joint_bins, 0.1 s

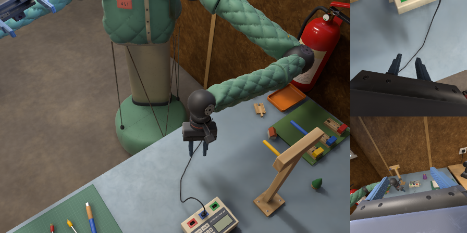R joints 59 58 -21 134 -103 50 28, 634 -199 569, 66 75 -7, 74 -66 -7, 110. L joints 64 52 -64 115 -116 91 60, 756 250 111, 28 -1 -96, 6 -100 3, 37. Torso joints 686. Camera 1290 169 1029, -60 0 -80, 0 100 0

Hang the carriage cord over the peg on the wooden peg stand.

128 128 128 128 128 128 128 255 123 132 126 135 120 121 125 74 128
